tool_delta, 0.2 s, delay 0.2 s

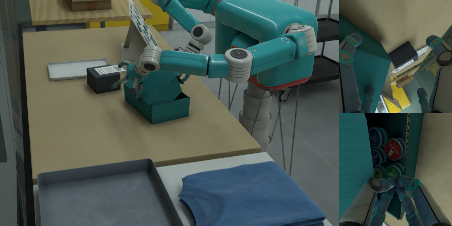R 36 734 1728, -48 83 -29, 86 39 -32, 0, tips 0 -6 123, 5 0 123, 0 6 123, -5 0 123. L -138 706 1660, -43 67 61, -77 9 -64, 118, tips 0 66 123, 70 0 122, 0 -64 124, -66 0 123. Base. Camera 1629, 1 45 89, 100 -2 0

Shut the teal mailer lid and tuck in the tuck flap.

R507509454486513501500t500522483i468500473m500468473r531500472 L504495504492499510506t500499500i497500501m500494498r500500500 B500500500
